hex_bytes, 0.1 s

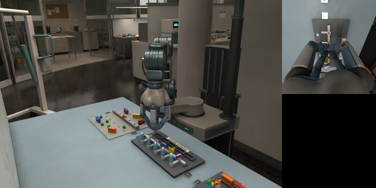R 46 405 803, 0 100 1, 98 0 -21, 8, tips 0 -14 157, 13 0 156, 0 13 157, -14 0 157. Base. Camera 502, -1 32 95, 100 3 0

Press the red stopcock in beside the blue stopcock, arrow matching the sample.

7ED810833800800800FFF8008008008057F38027F38058078037F37F2800800800
